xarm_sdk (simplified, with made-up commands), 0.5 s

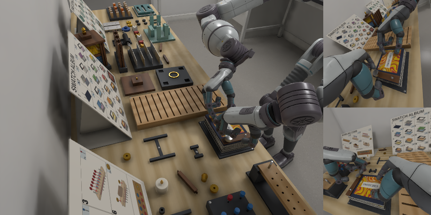R 782 151 72, 13 70 -71, 98 -18 0, 23, tips 24 28 153, 23 88 154, 9 54 91. L 824 267 74, 0 0 -100, -51 86 0, 29, tips 24 -25 135, 24 -93 134, 9 -54 89. Base. Camera 1245 590 650, -33 -66 -67, -89 45 -1
right.set_servo_cartesian([781.7, 151.3, 72.1, 179.8, -45.0, 80.1])
right.set_gripper_position(166)
right.move_thumb(23.7, 27.6, 152.8)
right.move_index(22.6, 88.3, 154.1)
right.move_middle(9.0, 54.2, 91.0)
left.set_servo_cartesian([824.4, 266.9, 73.9, -179.9, 0.0, -149.3])
left.set_gripper_position(204)
left.move_thumb(24.1, -24.6, 135.1)
left.move_index(24.4, -93.1, 134.3)
left.move_middle(8.8, -54.0, 89.2)
base.move(0.0, 0.0, 0.0)

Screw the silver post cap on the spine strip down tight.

right.set_servo_cartesian([782.4, 150.9, 67.9, 180.0, -44.7, 79.8])
right.set_gripper_position(186)
right.move_thumb(21.7, 25.7, 153.0)
right.move_index(21.8, 90.3, 154.4)
right.move_middle(9.0, 54.2, 90.5)
left.set_servo_cartesian([807.3, 270.1, 73.3, -179.5, 0.3, -145.0])
left.set_gripper_position(250)
left.move_thumb(21.9, -19.5, 140.4)
left.move_index(22.7, -96.8, 141.1)
left.move_middle(8.8, -54.8, 92.8)
base.move(0.1, -0.2, 0.0)
